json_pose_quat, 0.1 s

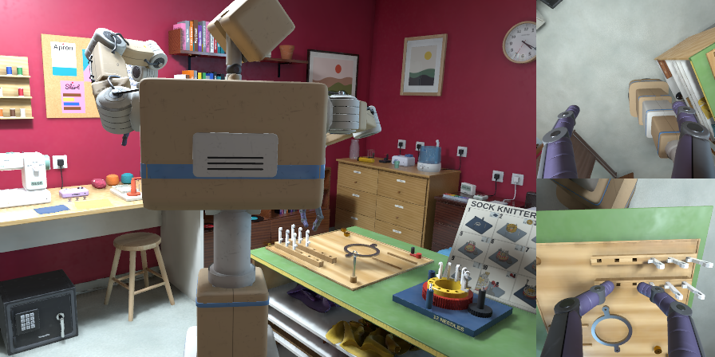R 404 -301 915, 0 1 -100, 90 44 0, 32, tips 0 -25 146, 0 24 146. L 454 280 1206, 0 0 -100, 0 -100 0, 126, tips 0 75 146, 0 -74 147. Base. Camera -1109 48 1380, 97 -12 -19, -12 -99 2
{"right": {"position": [0.404, -0.301, 0.915], "rotation": [0.002, -0.528, -0.849, -0.003], "gripper": 0.032, "thumb": [0.000, -0.025, 0.146], "index": [0.000, 0.024, 0.146]}, "left": {"position": [0.454, 0.280, 1.206], "rotation": [0.001, -1.000, 0.000, 0.001], "gripper": 0.126, "thumb": [0.000, 0.075, 0.146], "index": [0.000, -0.074, 0.147]}, "base": [0.000, 0.000, 0.000]}

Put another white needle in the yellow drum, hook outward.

{"right": {"position": [0.441, -0.264, 0.909], "rotation": [-0.003, -0.506, -0.863, -0.003]}, "left": {"position": [0.454, 0.281, 1.205]}}
